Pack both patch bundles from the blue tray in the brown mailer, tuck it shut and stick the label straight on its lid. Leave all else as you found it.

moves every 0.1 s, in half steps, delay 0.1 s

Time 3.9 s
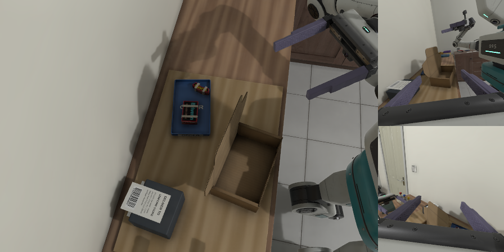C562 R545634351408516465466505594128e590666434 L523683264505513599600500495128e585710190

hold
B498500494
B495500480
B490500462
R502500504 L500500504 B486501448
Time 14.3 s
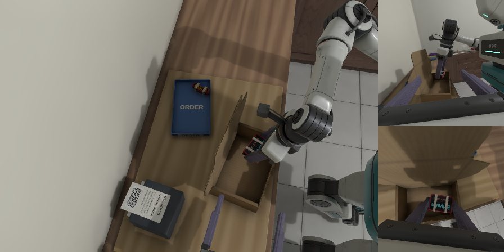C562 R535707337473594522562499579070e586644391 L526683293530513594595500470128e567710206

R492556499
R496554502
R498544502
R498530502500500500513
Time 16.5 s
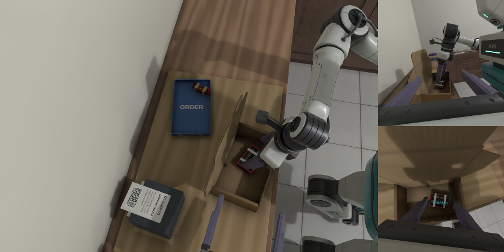C562 R535708337474594522563500578083e585645390 L526683293530513594595500470128e567710206

R517458573500500500475
R518462585e545486569
R519464591e549488569
R519466591
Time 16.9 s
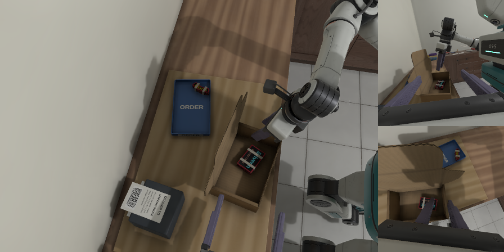C562 R539698352473594521563501578039e593641403 L526683293530513594595500470128e567710206

R515468589502498500500
R499474590504496506500
R481482590509494511500
R462494585511492513500
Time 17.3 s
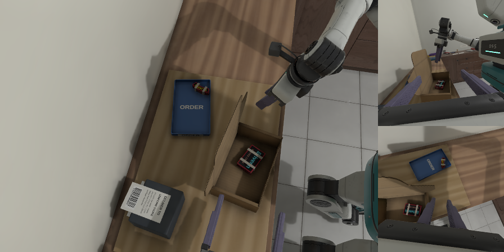C562 R542691372471593522561501579037e605642417 L526683293530513595595500470128e567710206

R446504576513492515500
R432518559511494513500
R423530542509496511500
R416540532507496508500e475518490
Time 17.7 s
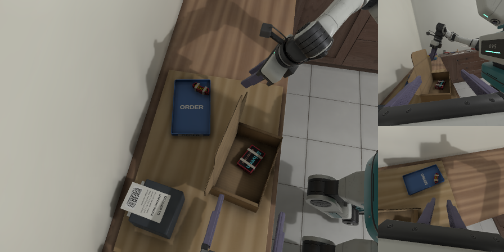C562 R531692389460588527557500582037e609646423 L526683293530513595595500470128e567710206

R414542525504496506500
R411542521502498506500
R413544521502498506500
R431536515502498506500
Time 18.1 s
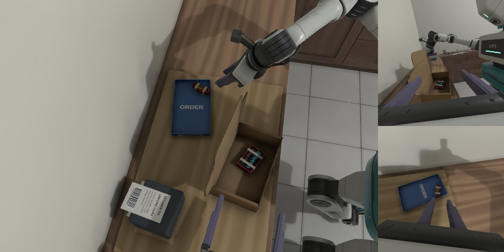C562 R512701395456585529555500584037e602651420 L526683293530513595595500470128e567709206

R451524510
R474512504
hold
hold
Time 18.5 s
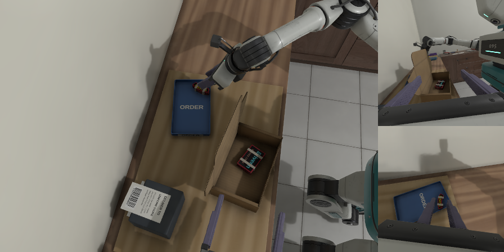C562 R500707398454584530554500584037e596655416 L526683293530513594595500470128e567709206

hold
R494518502
R490536505500498500500
R488546505
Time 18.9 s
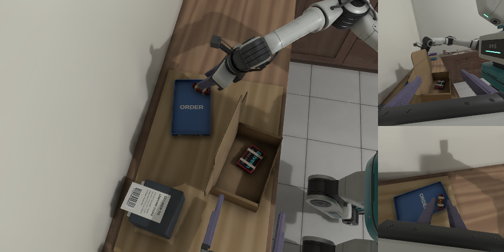C562 R500708398453583530554500584037e596656416 L526683293530513594595500470128e567709206

R490542507
R490536505
R492530505
R494524502
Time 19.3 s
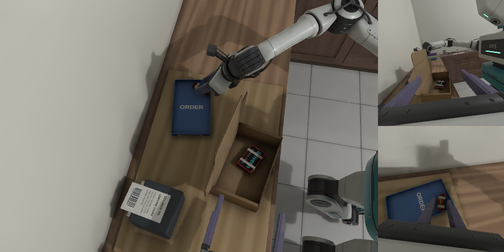C562 R498718400453583529553500585037e595661416 L526683293530513594595500470128e567709206

R496516502
R498508500
R500502500
hold
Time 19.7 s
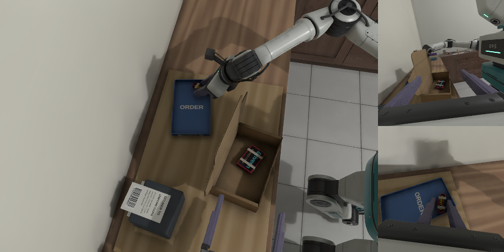C562 R497722400453583530553500585037e594662416 L526683293530513594595500470128e567709206

R500500500500500502463
hold
hold
hold
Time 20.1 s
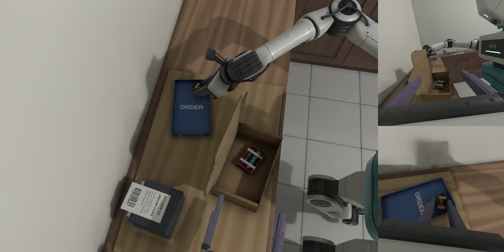C562 R497722400453583530553500585037e594663416 L526683293530513594595500470128e567709206

hold
hold
hold
hold
R500482500
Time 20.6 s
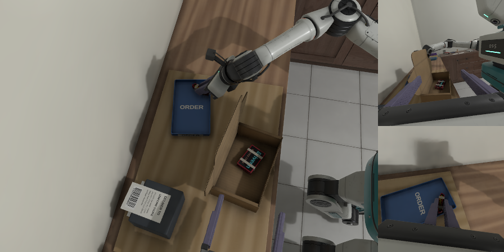C562 R497722400453583530553500585017e594663416 L526683293530513594595500470128e567709206

R502462500
R510448499500496498500
R524444496500490498500e523468514
R549442490500480500500
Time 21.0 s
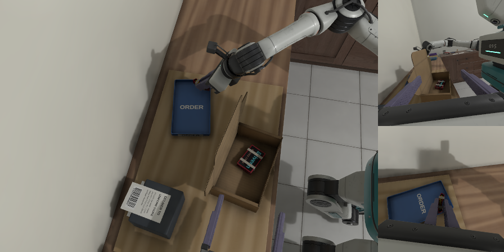C562 R498713400452583528551500586017e595660417 L526683293530513594595500470128e567709206

R571446487500470500500
R581450486500466500500
R585452484500466498500
R583454482500468498500
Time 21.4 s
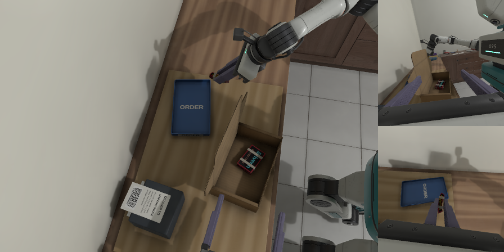C562 R514701397446582518531500595017e609655427 L526683293530513594595500470128e567710206

R580458476500468498500
R574468464500470498500
R565480453500472498500e539494515
R554494440498476498500
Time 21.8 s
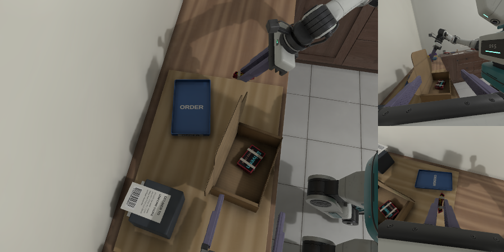C562 R531693390444583505508499600017e623654435 L526683293530513594595500470128e567710206

R545502428498478498500
R534512417500482498500
R525520408500484498500
R513524405500484500500
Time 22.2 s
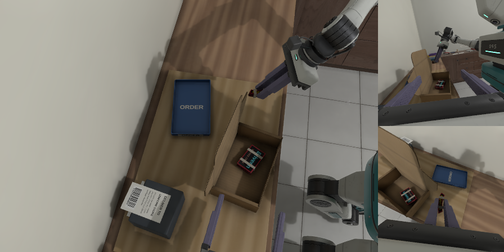C562 R540694373445583496492500600017e624653435 L526683293530513594595500470128e567710206

R501524408500484500500e449484468
R487522409498486500500e443484460
R477520409498486500500e438490454
R465520410500486500500e434496447
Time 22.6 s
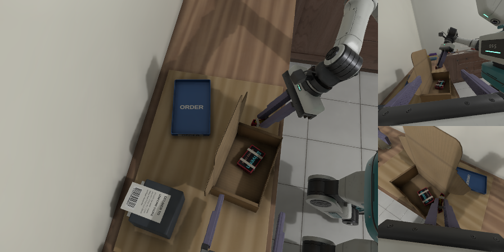C562 R539699353446583490481500598017e612649427 L526683293530513594595500470128e567709206

R457520411500486500500e433500441
R453520413498486500500e439504440
R452518415498486502500e445506440
R456522425500486502500e452512441
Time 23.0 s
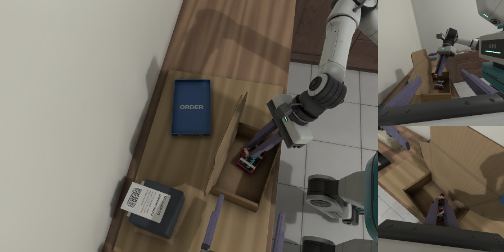C562 R530704333448584484471500596017e597649414 L526683293530513594595500470128e567709206

R461528437500490502500e460516451
R469536458498494502500e471520466
R478544478e480522479
R483550489
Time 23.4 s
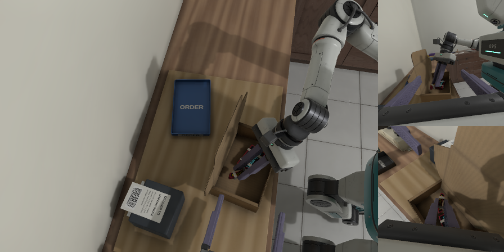C562 R522711321448583481464500593017e588652403 L526683293530513594595500470128e567709206

R483548493
R488540497
R494528498500498500513
R496514498
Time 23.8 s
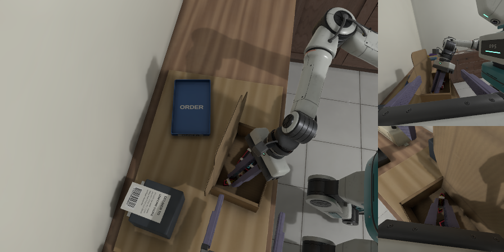C562 R519720319448583480464500593017e585658401 L526683293530513594595500470128e567710206

hold
R500500500
hold
hold
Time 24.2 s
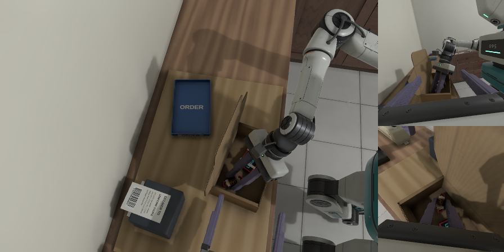C562 R519722319448583480464500593030e585659401 L526683293530513594595500470128e567710206

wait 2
R504484502 L483488509492500503460
R510466505 L465474521482502507460
R515452507 L452464530477502510460
R517444507500500500503 L446464530471502510460
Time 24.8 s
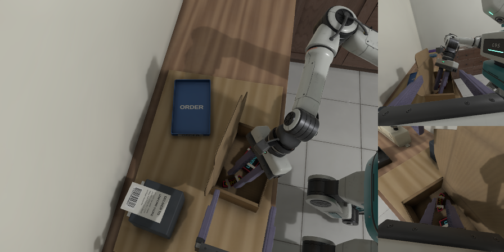C562 R520717320448583480464500593030e586657402 L520679296531522593595500468107e562705210

R519442517502496498500 L456472525469502510460
R522442528502492498500 L467484518469500512460
R528448546504484496500 L475494512469500514475
R533452562506476494500 L481500509469502512500
